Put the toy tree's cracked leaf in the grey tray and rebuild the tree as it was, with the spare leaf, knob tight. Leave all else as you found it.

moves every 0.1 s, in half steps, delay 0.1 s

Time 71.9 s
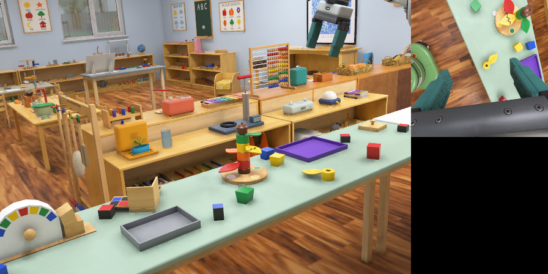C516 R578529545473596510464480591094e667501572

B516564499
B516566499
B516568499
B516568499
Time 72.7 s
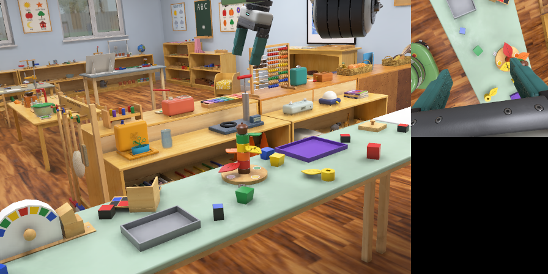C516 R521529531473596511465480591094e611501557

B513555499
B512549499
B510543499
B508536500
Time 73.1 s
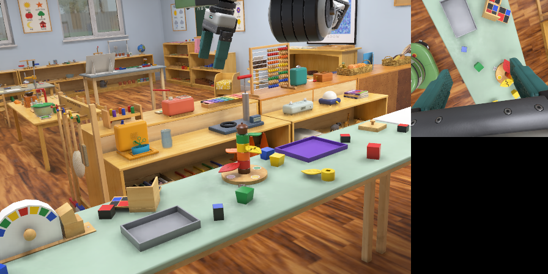C516 R498529525473596511465480591094e588501551

B507529500
B505521500
B503512499
hold
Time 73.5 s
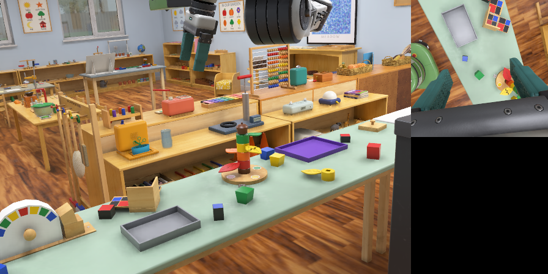C516 R487529522473596511465480591094e575501548

hold
hold
hold
R512512518498508499472
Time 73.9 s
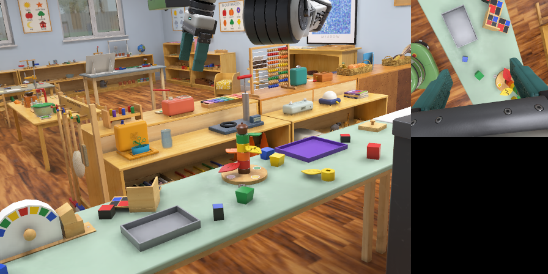C516 R487529522473596511465480592094e574501547

R524524539496516495500
R537538562495524494500e553510469
R544548577497530493500e564500461
R551552584497534493500e559508461
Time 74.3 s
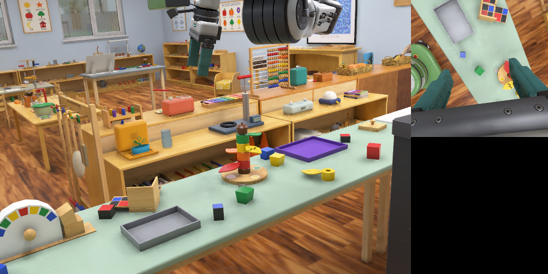C516 R493535532478597511476484596087e580503544

R550554586496534492500
R550554586495534494500
R551554587495534494500
R553552585495536494500
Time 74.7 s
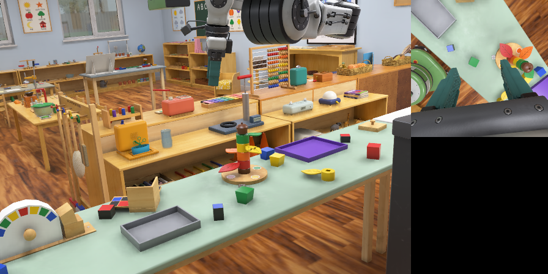C516 R503547550485598512500488599066e591507537

R551552584496536492500
R548554585496534495500
R548554585496534495500
R549554583493536495500
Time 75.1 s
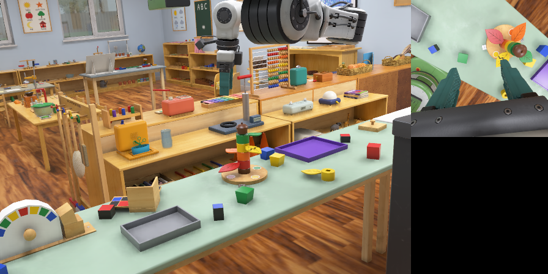C516 R513558567493599510524492597066e594512534

R549554583493536495500
R548556582493536495500
R545560578493536495500e480528511
R540562569492536497500
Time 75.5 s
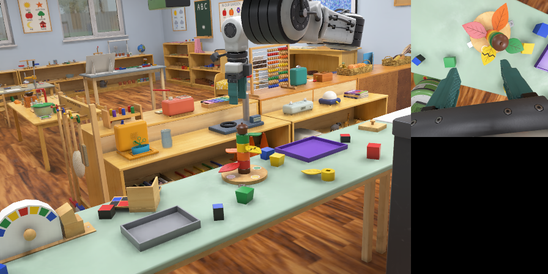C516 R524570584498600506548496587066e593516534

R532560556494536498500
R519548533496528499500
R505536513496518499500
R499518502497510500500
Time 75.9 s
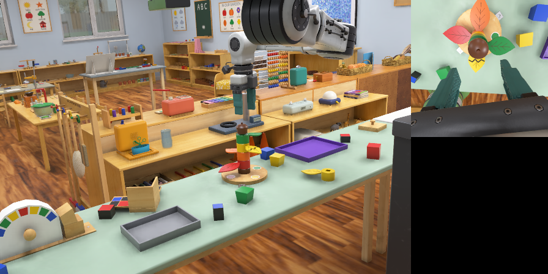C516 R529582594500600501566499575066e589521536

hold
R500498500
hold
hold
R494514505500500500492
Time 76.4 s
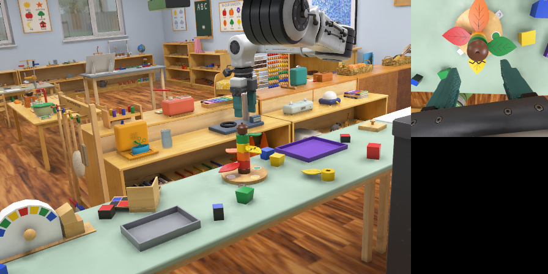C516 R529583594500600500569500573066e588523536

R488530511
R484544513
R485548511
R493546507
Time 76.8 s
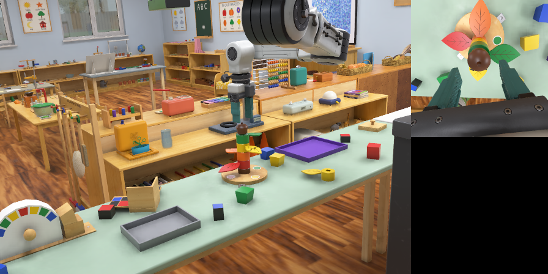C516 R527590596500600500569500573058e585525538

R498540503
R499536502
R500530500
R500516500
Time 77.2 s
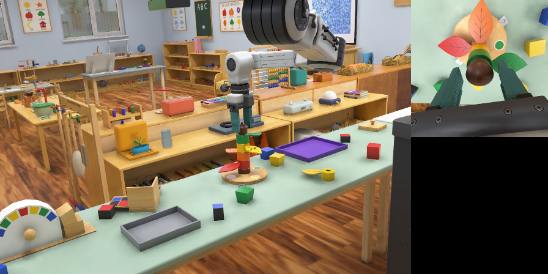C516 R526599597500600500569500573058e582529538

hold
hold
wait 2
R501500498500542500500
R501500498500584500500e497520493
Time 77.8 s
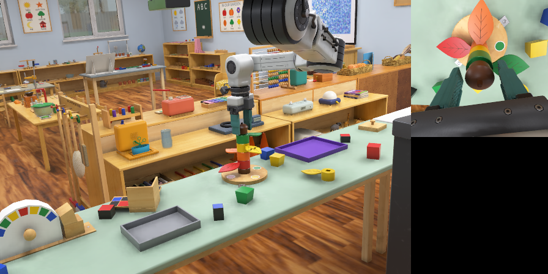C516 R526600597500600500569500573058e582530538

R500500500502606501500
R500498500502606501500
R500498500500606500500
R500500500500608500500
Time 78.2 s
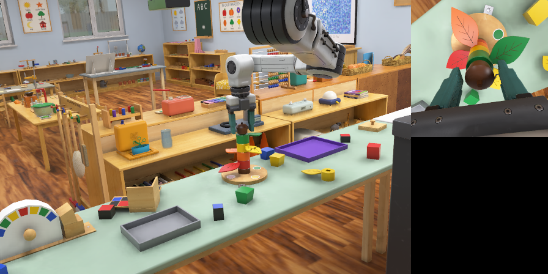C516 R526600597500600500599500515058e582534536

R498500499500608500500
R500500500500606500500
R500498500500606500500e491524491
R500500500500608500500
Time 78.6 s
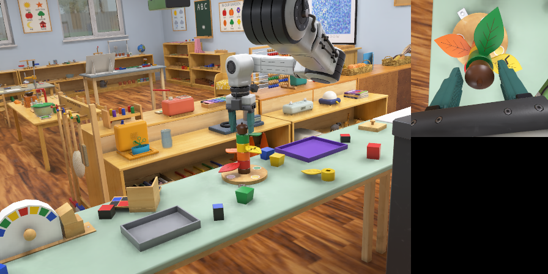C516 R526600597500600500581500442058e581537535

R500500500500608500500
R500500500500606500500
R501500498500606500500
R500498500500608500500
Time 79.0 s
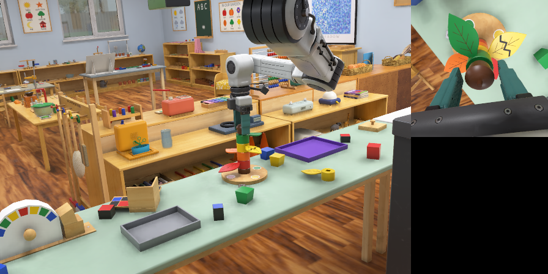C516 R526600597500600500518500402058e579542534

R500498500500608500500
R498500499500600500500
R500500500500564500500
hold
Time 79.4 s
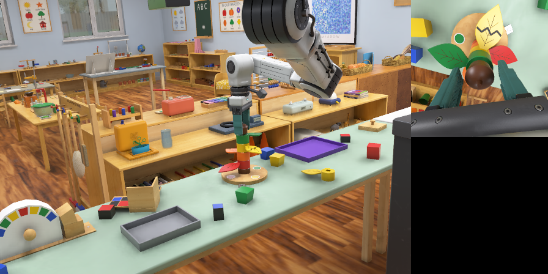C516 R526600597500600500446500416058e577547532

hold
R501500498500500500460
R501500498500500500460
R500498500500500500460
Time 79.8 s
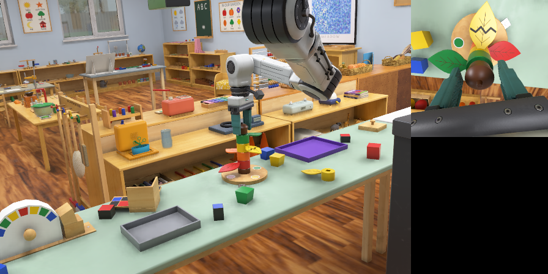C516 R526600597500600500437499422058e576547532

R498498499
R498498499500500500460
R500500500500500500460
R500500500500500500460
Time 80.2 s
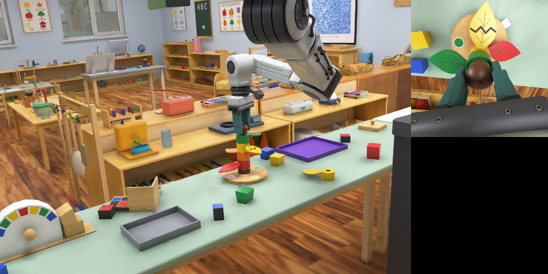C516 R526600597500600500437500422040e577547532

hold
R500500500500492500500
R500500500500456500500
R500500500500416500500
R500500500500396500500
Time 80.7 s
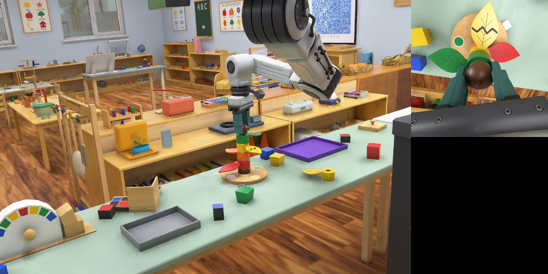C516 R526600597500600500447500415039e577547532

R500500500500392500500
R500500500500392500500e508484506
R500500500500392500500
R500500500501390498500
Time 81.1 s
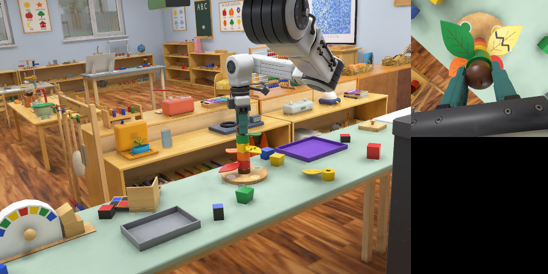C516 R526600597500600500519500402039e579542534

R500500500501390498500
R500500500500392500500
R500500500500392500500
R500500500500392500500
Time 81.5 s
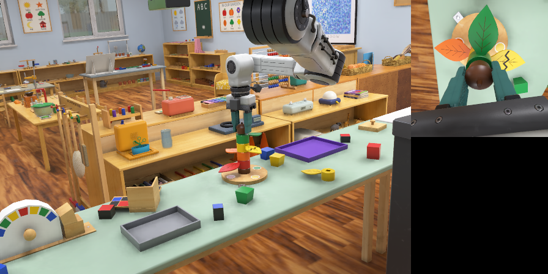C516 R526600597500600500583500444039e581537535

R500500500500390500500
R500500500500390500500e502486504
R500500500500392500500
R500500500500392500500
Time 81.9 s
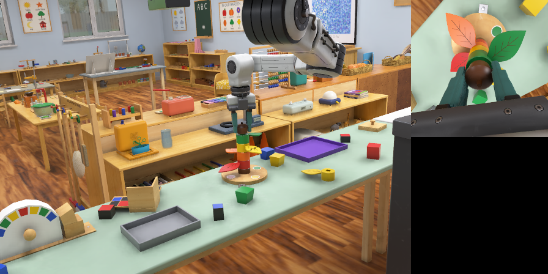C516 R526600597500600500598500518039e582533537

R500500500501390498500
R500500500501390498500
R500500500501392498500
R500500500501392498500e499492504
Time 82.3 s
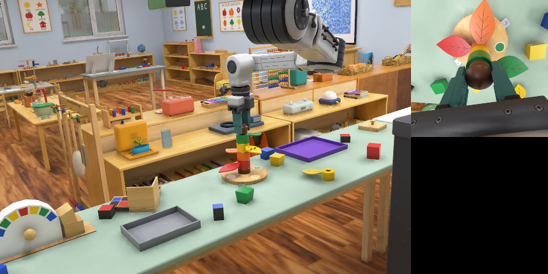C516 R526600597500600500557500582039e582530538

R500500500501390498500
R500500500500390500500
R500500500500390500500
R500500500500392500500
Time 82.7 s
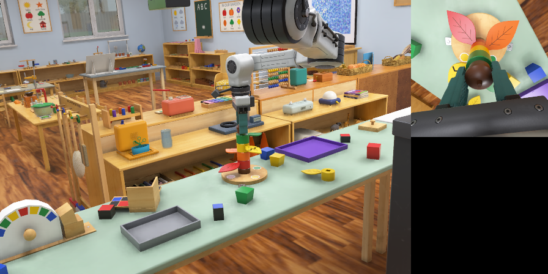C516 R526600597500600500483500599039e582527539

R498500499500392500500
R498500499500392500500
R498500499500390500500e503492500
R501500498500390500500
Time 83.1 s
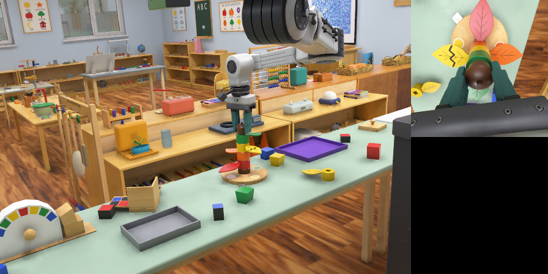C516 R526600597500600500419500559039e582524540

R501500498500390500500
R501500498500392500500
R498500499500398500500
R498500499500434500500
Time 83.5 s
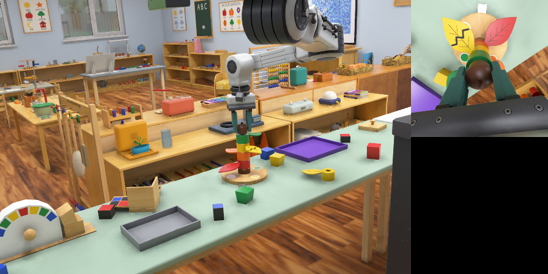C516 R526600597500600500401500485039e583522540

R498500499500474500511
hold
R501500498
hold
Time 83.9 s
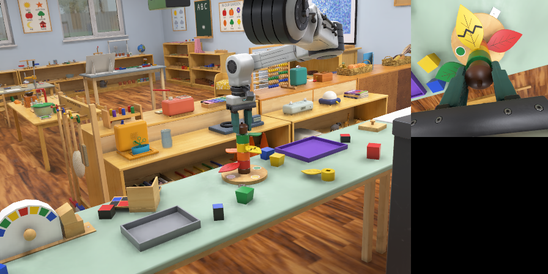C516 R526600597500600500410500457039e582521540

hold
hold
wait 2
R500498500500546500500e498510499
R500498500500592500500
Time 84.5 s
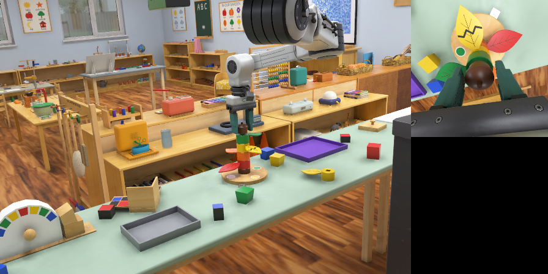C516 R526600597500600500410500457050e583521540

R500500500500614500500
R500500500500616500500
R500500500500616500500
R500500500500616500500e501514496
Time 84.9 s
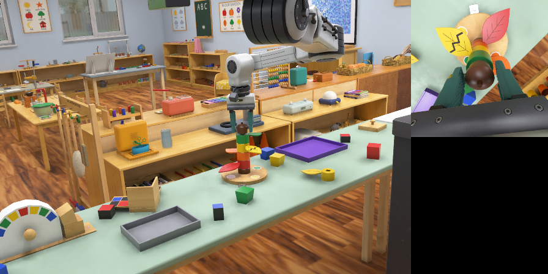C516 R526600597500600500404500528050e583523540

R500500500500616500500
R500500500500616500500
R500498500500616500500e499516494
R500500497500616500500
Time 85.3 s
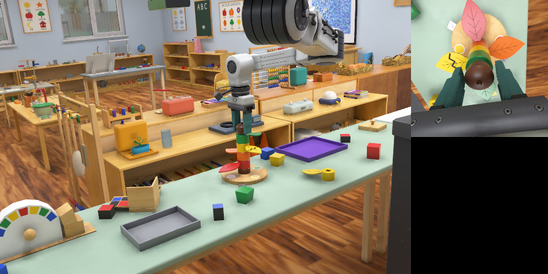C516 R526600597500600500455500589050e582525539

R500500500501616498500
R500500500501616498500
R500498500500616500500
R500498500502616501500e500522493
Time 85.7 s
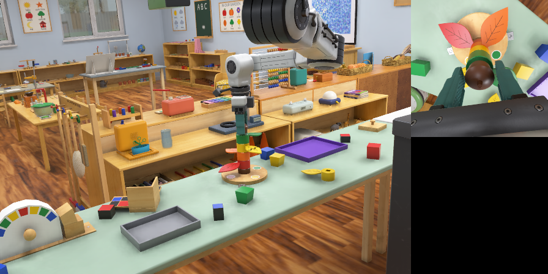C516 R526600597500600500536500593050e582528538

R501498498502616501500
R498500499500616500500
R500498500500616500500
R500500500500616500500
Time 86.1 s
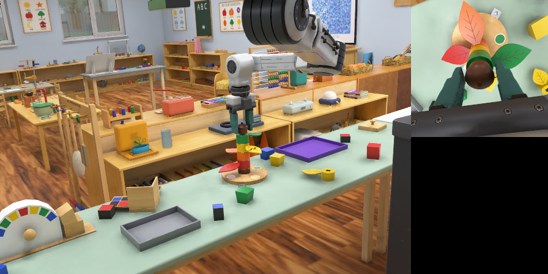C516 R526599597500600500593500536050e582532537

R500500500500616500500
R500500500500616500500e493524493
R498500499500616500500
R501500498500616500500
